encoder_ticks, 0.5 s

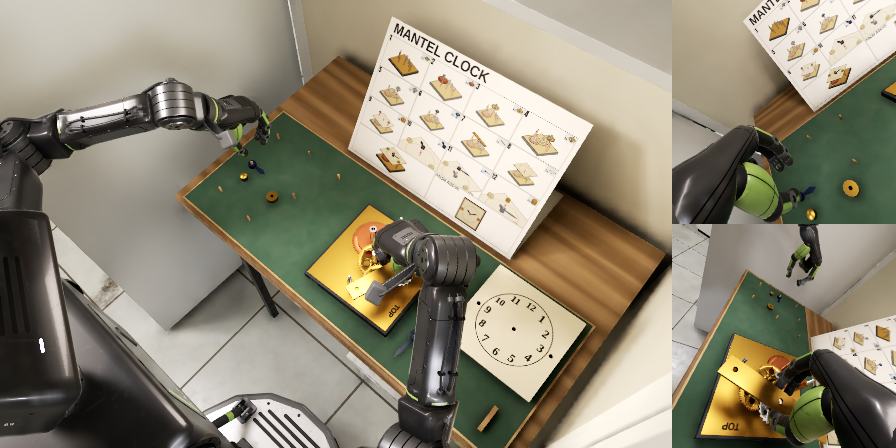R joints 41 17 -22 102 59 -100 -29, 476 -88 127, 0 -1 -100, 31 95 -1, 24, tips 15 28 124, 23 67 125, 6 67 125, -10 43 56, -22 41 51. L joints 52 64 -50 115 51 -74 45, 498 296 133, 0 0 -100, -100 0 0, 28, tips 15 -25 124, 24 -68 125, 6 -69 126, -10 -40 66, -21 -39 59. Torso joints 464. Base. Camera 153 -343 1007, 32 39 -87, 68 -73 -8
2512,2244,1800,3203,2720,909,1715,24,15,28,124,23,67,125,6,67,125,-10,43,56,-22,41,51,2644,2773,1475,3353,2633,1206,2563,28,15,-25,124,24,-68,125,6,-69,126,-10,-40,66,-21,-39,59,464,0,0,2048

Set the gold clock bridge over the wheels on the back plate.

2634,2184,1687,3007,2830,932,1524,10,15,34,122,24,64,124,6,64,124,-11,43,56,-21,41,52,2643,2773,1474,3356,2632,1206,2565,28,15,-25,124,24,-68,125,6,-69,126,-10,-40,66,-21,-39,59,465,0,0,2048
